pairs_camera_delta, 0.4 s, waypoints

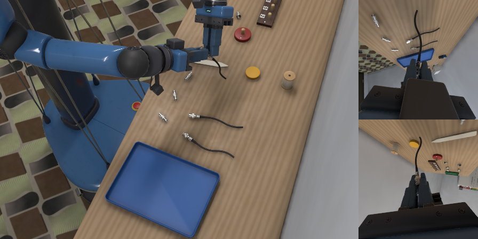R 59 -177 1160, 75 -20 63, -65 -35 67, 10. L 87 -188 1185, -7 95 30, 71 26 -66, 13. Camera 1106, -6 -50 -86

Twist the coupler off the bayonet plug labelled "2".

R: position x=+3 y=+2 z=-3 rotation rx=-9.9 ry=-6.3 rz=-12.7 grip=-9 | L: position x=+0 y=+0 z=+0 rotation rx=+0.0 ry=+0.0 rz=+0.2 grip=-13
